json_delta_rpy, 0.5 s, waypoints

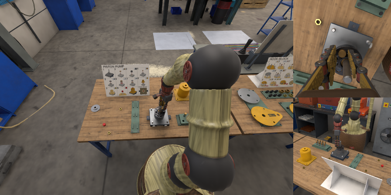R 439 -154 983, 0 0 -100, -100 -2 0, 27. Base. Camera 44 160 1734, 56 -25 -79, -40 -92 0

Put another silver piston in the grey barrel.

{"arm": {"position": {"x": -1.9, "y": -1.7, "z": 42.6}, "rotation": {"roll": 0.0, "pitch": -0.1, "yaw": 0.0}}, "base": {"forward": 0.1, "left": 0.1, "turn_left": 0.0}}
